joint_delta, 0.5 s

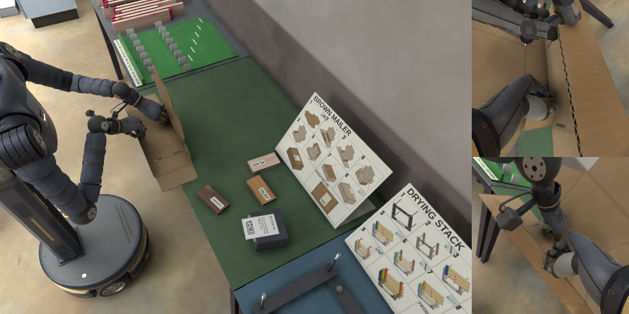R joints 5 11 -44 131 -9 -84 26, 395 -10 866, 17 6 -98, 92 34 18, 0, tips 18 36 125, 21 51 125, 4 47 122, -12 48 120, -27 49 110. L joints 27 29 -50 108 25 -56 -22, 523 60 819, 48 15 -86, -36 93 -4, 0, tips 19 -43 122, 19 -56 126, 5 -50 124, -12 -49 120, -24 -48 109. Torso joints 698. Base. Camera 301 -1046 1933, 29 54 -79, 88 -48 0

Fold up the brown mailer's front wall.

R613507502408590492528510t499494499i497510500m500511501r500510500l500512500 L501496492467512510489500t499480491i500515494m500505497r500500500l497499500 T499 B500500500
